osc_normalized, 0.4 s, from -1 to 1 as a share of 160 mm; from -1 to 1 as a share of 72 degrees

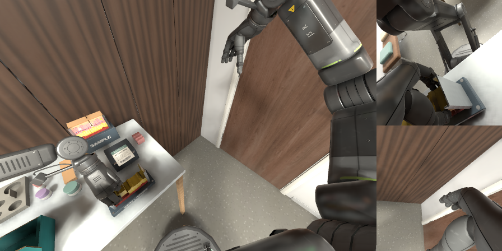R 524 -294 1282, 0 0 -100, 100 0 0, 96, tips 15 -12 123, 21 106 124, 4 106 125, -13 107 122, -28 104 102. L 313 213 926, 13 -3 -99, 85 51 10, 38, tips 15 -22 124, 23 -75 125, 5 -75 125, -10 -43 56, -22 -42 51. Base. Camera 80 -20 1435, 71 -18 -68, -24 -97 0

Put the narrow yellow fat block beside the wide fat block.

[0.000, 0.000, 0.000, 0.000, 0.000, 0.000, -1.00, 0.000, 0.000, 0.000, 0.000, 0.000, 0.000, 0.000, 0.000, 0.000, 0.000, 0.000, 0.000, 0.000, 0.000, 0.000, 0.003, -0.008, -0.122, 0.000, 0.000, 0.000, 0.52, -0.009, -0.001, 0.001, 0.000, 0.000, 0.000, 0.002, -0.004, 0.007, 0.000, 0.000, 0.000, 0.000, 0.000, 0.000, 0.000, 0.000, 0.000]
